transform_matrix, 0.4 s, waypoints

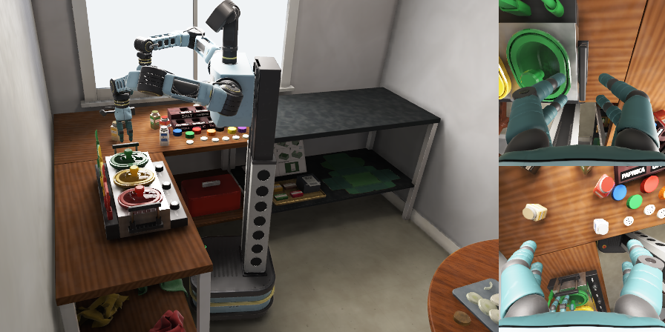R 418 -281 275, 0 0 -100, -100 0 0, 112, tips 18 -71 128, 19 70 128, -19 71 128, -19 -71 128. L 488 8 182, -2 3 -100, 25 -97 -3, 46, tips 19 31 131, 19 -31 131, -19 -31 131, -19 31 131. Base. Camera 198 1721 1013, -13 -86 -49, -99 11 6
right matrix: 0.002 -1.000 -0.004 0.418 -1.000 -0.002 -0.001 -0.281 0.001 0.004 -1.000 0.275; gripper: 0.112; thumb: 0.018 -0.071 0.128; index: 0.019 0.070 0.128; middle: -0.019 0.071 0.128; ring: -0.019 -0.071 0.128
left matrix: 0.967 0.254 -0.017 0.488 0.254 -0.967 0.029 0.008 -0.009 -0.032 -0.999 0.182; gripper: 0.046; thumb: 0.019 0.031 0.131; index: 0.019 -0.031 0.131; middle: -0.019 -0.031 0.131; ring: -0.019 0.031 0.131
base: 0.000 0.000 0.000

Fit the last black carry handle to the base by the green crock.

right matrix: 0.001 -1.000 -0.004 0.418 -1.000 -0.001 -0.001 -0.281 0.001 0.004 -1.000 0.275; index: 0.019 0.071 0.128
left matrix: 0.967 0.253 -0.020 0.452 0.253 -0.967 0.030 0.008 -0.011 -0.034 -0.999 0.277
